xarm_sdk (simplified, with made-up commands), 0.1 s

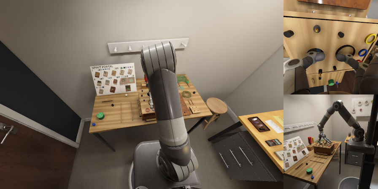R 544 17 127, -17 13 -98, -98 -7 16, 31, tips 0 -29 158, 30 126 155, 0 26 161, -30 126 156. Base. Head -5 50. Camera 16 149 823, 63 -6 -77, -9 -100 0
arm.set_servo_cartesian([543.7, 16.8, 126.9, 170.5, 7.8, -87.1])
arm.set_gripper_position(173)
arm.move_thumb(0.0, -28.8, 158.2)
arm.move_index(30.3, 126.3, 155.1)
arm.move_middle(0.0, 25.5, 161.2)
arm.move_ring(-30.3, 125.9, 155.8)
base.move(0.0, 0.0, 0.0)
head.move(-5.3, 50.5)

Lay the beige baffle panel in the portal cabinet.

arm.set_servo_cartesian([542.7, 16.0, 124.8, 170.4, 7.8, -87.2])
arm.set_gripper_position(89)
arm.move_thumb(0.0, -16.4, 152.2)
arm.move_index(30.3, 125.8, 155.5)
arm.move_middle(0.0, 4.0, 149.9)
arm.move_ring(-30.3, 125.6, 156.0)
head.move(-5.4, 50.5)
